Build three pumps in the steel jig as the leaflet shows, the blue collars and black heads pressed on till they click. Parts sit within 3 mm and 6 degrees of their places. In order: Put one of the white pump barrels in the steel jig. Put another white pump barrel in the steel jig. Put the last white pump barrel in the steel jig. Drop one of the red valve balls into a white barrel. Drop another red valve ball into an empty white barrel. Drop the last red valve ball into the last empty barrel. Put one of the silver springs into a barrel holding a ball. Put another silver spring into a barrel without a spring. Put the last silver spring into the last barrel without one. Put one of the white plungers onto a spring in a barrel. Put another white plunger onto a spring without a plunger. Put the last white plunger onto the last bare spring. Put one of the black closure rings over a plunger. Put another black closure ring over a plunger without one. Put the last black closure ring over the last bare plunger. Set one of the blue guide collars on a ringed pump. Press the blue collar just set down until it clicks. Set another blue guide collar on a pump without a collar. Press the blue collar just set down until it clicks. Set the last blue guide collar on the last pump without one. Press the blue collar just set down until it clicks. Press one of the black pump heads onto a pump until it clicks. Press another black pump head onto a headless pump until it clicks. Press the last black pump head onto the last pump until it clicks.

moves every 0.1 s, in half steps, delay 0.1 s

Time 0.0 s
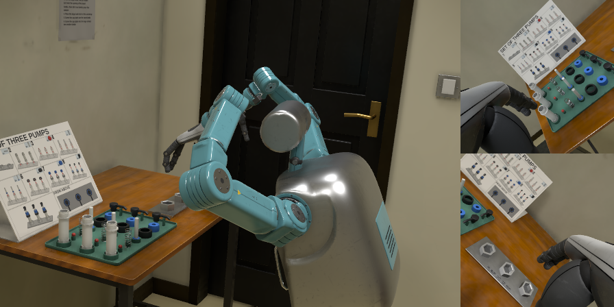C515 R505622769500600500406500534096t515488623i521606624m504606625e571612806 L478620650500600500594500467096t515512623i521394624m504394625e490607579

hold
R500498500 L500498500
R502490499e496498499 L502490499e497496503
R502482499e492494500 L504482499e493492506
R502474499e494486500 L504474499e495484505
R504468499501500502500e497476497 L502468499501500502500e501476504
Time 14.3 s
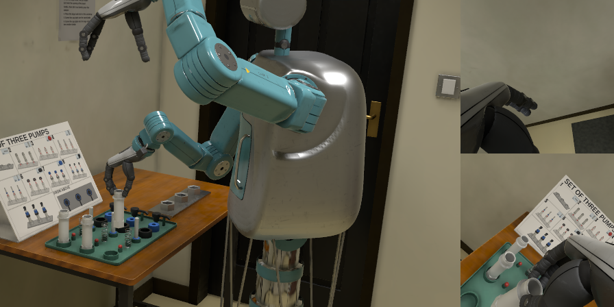C515 R430643670499600500408500540020t515531624i521566625m504565625e493628710 L440539575500600500599500511096t515512623i521394624m504394625e489537527

R530494606
R530500606
R530504606
R530504606e568470591
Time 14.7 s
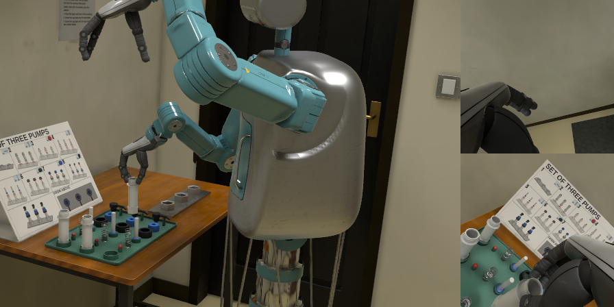C515 R437641693500600500408500540020t515531624i521566625m504565625e503627728 L440539575500600500599500511096t515512623i521394624m504394625e489537527

R530504606e572460590
R530504606
R531504604
R533502604
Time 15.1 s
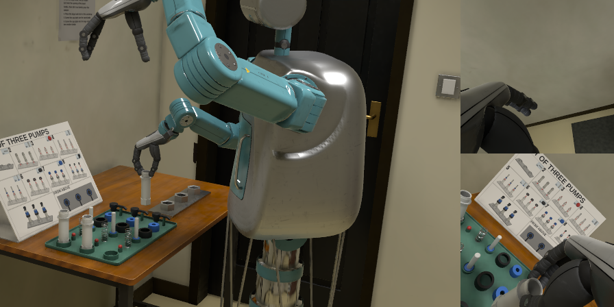C515 R443642716500600500408500540020t515531624i521566625m504565625e519619747 L440539575500600500599500511096t515512623i521394624m504394625e489537527

R535502605
R537502603
R539504603
R539504603
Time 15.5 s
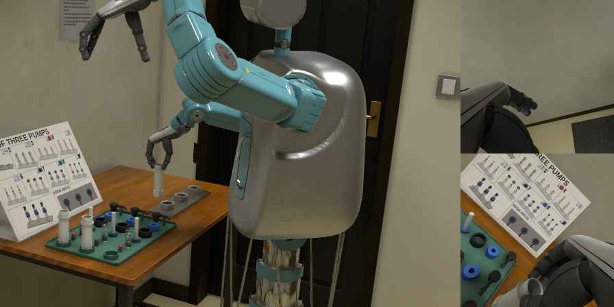C515 R451643738500600499408500539020t515531624i521566625m504565625e538608757 L440539575500600500599500511096t515512623i521394624m504394625e489537527

R539504603
R541504604
R541504604
R541502604
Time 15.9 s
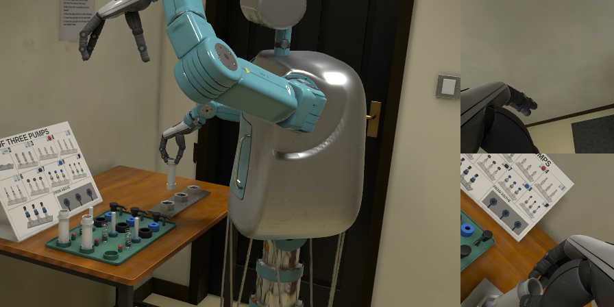C515 R460644760500600499408500540020t515531624i521566625m504565625e553600757 L440539575500600500599500511096t515512623i521394624m504394625e489537527

R539502603e531488490
R539504601502502500500e521498488
R539508601e509510487
R542514600e504508493
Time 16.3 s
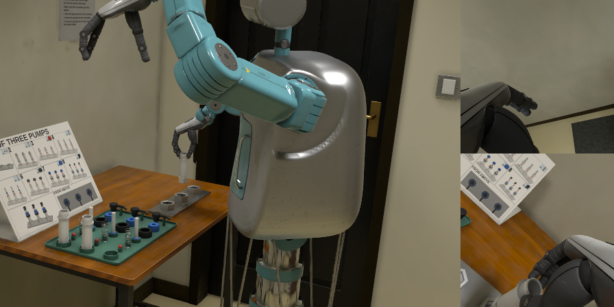C515 R468645782500600500408500540020t515531624i521566625m504565625e560597755 L440539575500600500599500511096t515512623i521394624m504394625e489537527

R537524593
R531532581
R520536555
R511534527
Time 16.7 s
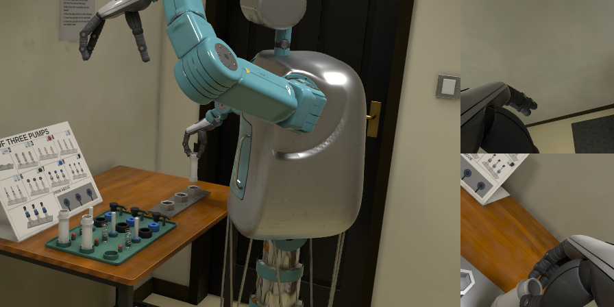C515 R476650801500600500409500541020t515531624i521566625m504565625e560597755 L441539575500600500599500511096t515512623i521394624m504394625e489537527

R504522509
hold
Rt500514496m501494498
hold
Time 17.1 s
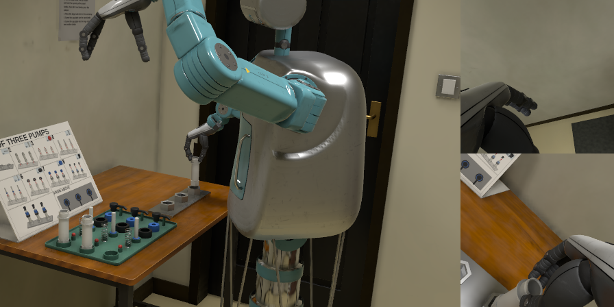C515 R477654803500600500409500541020t515531624i521566625m504565625e559598755 L440539575500600500599500511096t515512623i521394624m504394625e489537527

hold
R500504500500502502500
R500506500500504502500
R500506500502506502500
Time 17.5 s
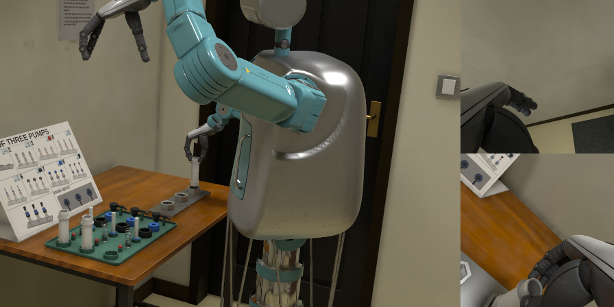C515 R477654803499600500409499541020t514531624i521566625m504565625e559599755 L440539575500600500599500511096t515512623i521394624m504394625e489537527

R500508500502506502500
R500516498
R500524500
R500528500t502514496
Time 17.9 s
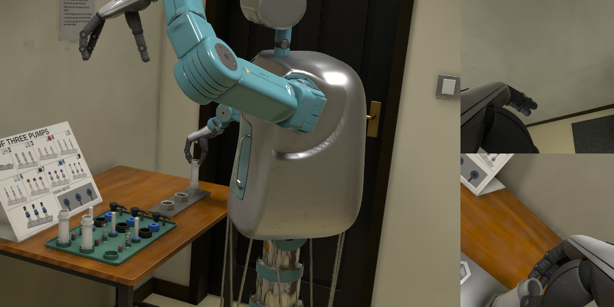C515 R477657803498600501410498544020t514531624i521566625m504565625e559600754 L440539575500600500599500511096t515512623i521394624m504394625e489537527

R500526500
R500516500
hold
hold
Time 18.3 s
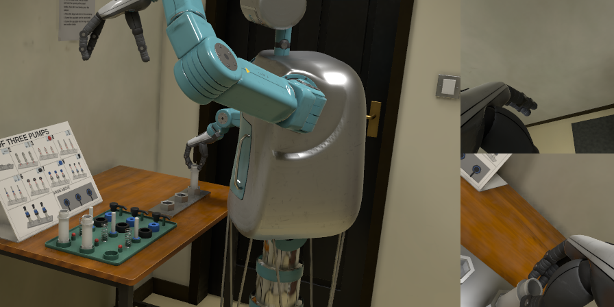C515 R477661803498600501410498544020t515531624i521566625m504565625e558602753 L440539575500600500599500511096t515512623i521394624m504394625e489537527

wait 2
Rt501507498i500495499m500497499
Rt499500500i500499500m500499500
Rt500499500i500501500m500501500
Rt500499500i500502500m500502500
Rt500499500i500503500m500503500
Rt500498500i500503500m500503500
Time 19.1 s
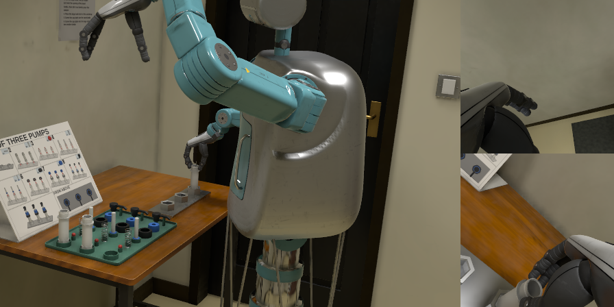C515 R477661803498600501410498544023t514528624i521567625m504566625e558602753 L440539575500600500599500511096t515512623i521394624m504394625e489537527

Rt500497500i500503500m500503500
Rt501496500i500501500
hold
hold
